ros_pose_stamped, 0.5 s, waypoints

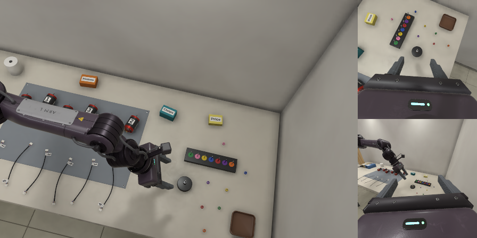R 484 -158 294, 39 92 -7, 92 -38 12, 110. L 528 194 124, 51 -25 -82, -45 -89 0, 70. Camera 324 -57 1033, 32 37 -87, 84 -54 8
right_pose: {position: {x: 0.4838, y: -0.1575, z: 0.2944}, orientation: {x: -0.585, y: -0.440, z: -0.591, w: 0.339}}
right_gripper: {position: 0.1100}
left_pose: {position: {x: 0.5278, y: 0.1945, z: 0.1242}, orientation: {x: 0.929, y: -0.220, z: 0.289, w: 0.069}}
left_gripper: {position: 0.0702}

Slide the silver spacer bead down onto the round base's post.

right_pose: {position: {x: 0.4839, y: -0.1575, z: 0.2943}, orientation: {x: -0.585, y: -0.440, z: -0.592, w: 0.339}}
left_pose: {position: {x: 0.5262, y: 0.1955, z: 0.1249}, orientation: {x: 0.930, y: -0.220, z: 0.288, w: 0.069}}
